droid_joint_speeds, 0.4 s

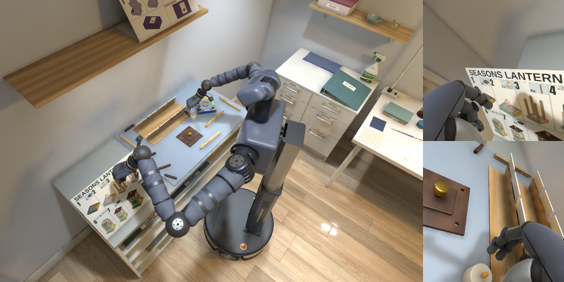R joints 51 71 -78 92 101 -33 -40, 496 -356 68, 0 0 -100, 70 71 0, 51, tips 15 14 125, 24 80 126, 7 80 125, -10 41 66, -22 39 60. L joints 67 61 -53 109 51 -93 62, 560 349 319, 0 0 -100, -90 -43 0, 54, tips 15 1 124, 15 -94 125, 6 -43 75, -10 -40 66, -21 -39 60. Torso joints 791. Base. Camera 40 825 1415, 16 -59 -79, -95 -31 4

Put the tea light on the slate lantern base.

[-0.14, -0.11, 0.01, -0.16, 0.07, 0.11, -0.16, 0.61, 0.000, 0.013, 0.000, 0.000, -0.019, 0.000, 0.000, -0.020, 0.000, 0.000, 0.000, 0.000, 0.000, 0.000, 0.000, 0.00, 0.00, 0.00, 0.00, 0.00, 0.00, 0.00, 0.44, 0.000, 0.000, 0.000, 0.000, 0.000, 0.000, 0.000, 0.000, 0.000, 0.000, 0.000, 0.000, 0.000, 0.000, 0.000, 0.000, 0.000, 0.000, 0.000]
